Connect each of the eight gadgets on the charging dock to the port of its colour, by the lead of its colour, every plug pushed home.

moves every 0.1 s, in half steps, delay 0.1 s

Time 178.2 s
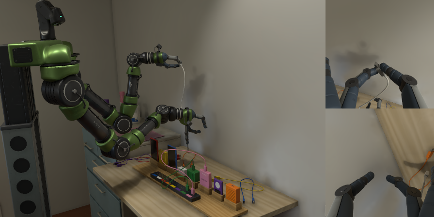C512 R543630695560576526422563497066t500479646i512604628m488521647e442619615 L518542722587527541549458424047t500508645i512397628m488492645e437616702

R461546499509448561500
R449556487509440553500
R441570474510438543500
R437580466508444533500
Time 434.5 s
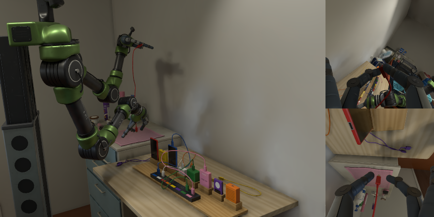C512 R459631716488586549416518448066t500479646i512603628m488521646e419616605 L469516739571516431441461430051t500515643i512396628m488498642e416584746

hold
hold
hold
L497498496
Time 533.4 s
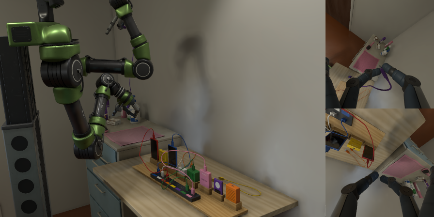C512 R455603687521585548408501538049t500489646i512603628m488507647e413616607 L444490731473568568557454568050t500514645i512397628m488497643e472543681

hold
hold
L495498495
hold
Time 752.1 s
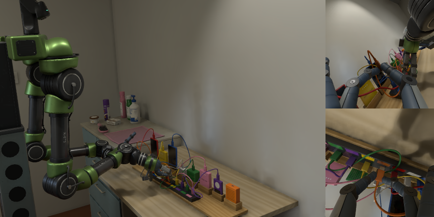C512 R496665631562572532429534561053t500486646i512602630m488510642e394633557 L458643664589470466490562422048t500510646i512397628m488494644e335633657

R502510498507484489500
R506508503507490489500
R510504505
R513500509503500494500
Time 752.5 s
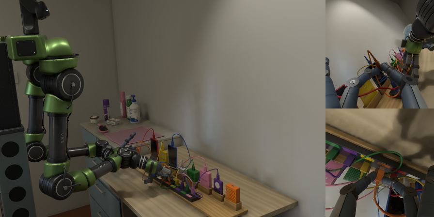C512 R497666631563567539426536557053t500486646i512602630m488510642e392633555 L458643664589470466490562422048t500510646i512397628m488494644e335633657

R513498509
R511500509
R507498507
R504498504
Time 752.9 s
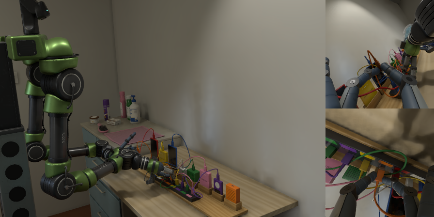C512 R499666633564566540427537557053t500486646i512602630m488510642e393633557 L458643664589470466490561422048t500510646i512397628m488494644e335633657

hold
hold
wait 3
R500500500500502500500
R500502500500504500500
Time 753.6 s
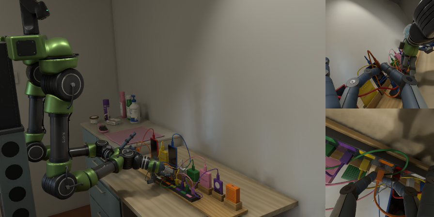C512 R500666634564566539427537557053t500486646i512602630m488510642e394633557 L458643664589470466490562422048t500510646i512397628m488494644e335633657

R500504500500508500500
R498504500500508500500
R498506500500500500500
R498508500500490500500
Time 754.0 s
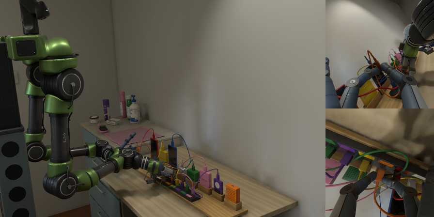C512 R500667634566565537429537560053t500486646i512602630m488510642e395633558 L458643664589470466490562422048t500510646i512397628m488494644e335633657

R498510498500496500500
R496510498500506500500
R498512498500506500500
R500512500500500500500
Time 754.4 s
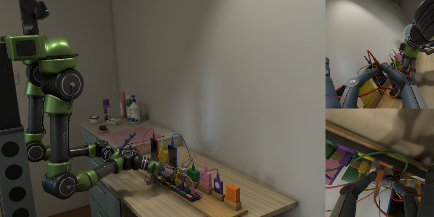C512 R500668634566565538429537560053t500486646i512602630m488510642e395633558 L457643664589470466491562422048t500510646i512397628m488494644e335633657

R500512498500496502500
R498512498
hold
hold
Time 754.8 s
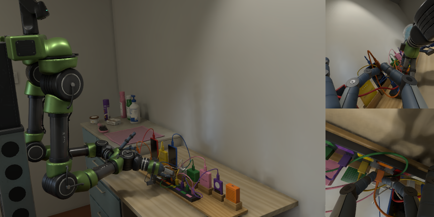C512 R500668634565565539428537559053t500486646i512602630m488510642e394633558 L457643664589470466491562422048t500510646i512397628m488494644e335633657

hold
hold
R498510498
R500512498
R500516498
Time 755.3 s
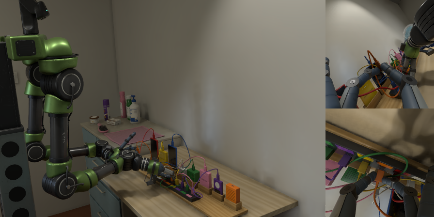C512 R500668634566565539428537559053t500486646i512602630m488510642e394633558 L457643664589470466491562422048t500510646i512397628m488494644e335633657

R498518498
R496520498
R498522498
R500518500
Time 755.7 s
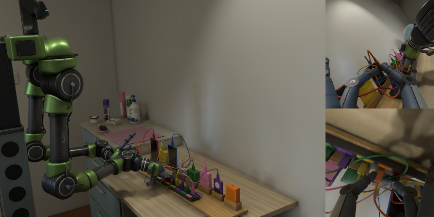C512 R499669633566565539428537559053t500486646i512602630m488509642e394633557 L457643664589470466491562422048t500510646i512397628m488494644e335633657

R500520498
hold
hold
hold
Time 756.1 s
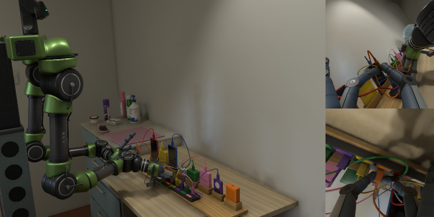C512 R499669633566564539428537559053t500485646i512602630m488509641e394633557 L457643664589470466491562422048t500510646i512397628m488494644e335633657

R500512498
R500506498
R500504498
hold
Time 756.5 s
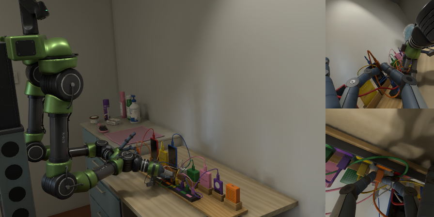C512 R499669633565565539428537559053t500485646i512602630m488509642e394633557 L457643664589470466491562422048t500510646i512397628m488494644e335633657

hold
hold
R500502500
R502498500
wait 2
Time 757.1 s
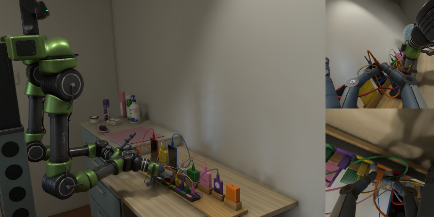C512 R499669633565565539428537559053t500486646i512602630m488510642e394633557 L457643664589470466490562422048t500510646i512397628m488494644e335633657

hold
Rt500494500m500505500
Rt500491499m500508499
Rt500488499m500510499
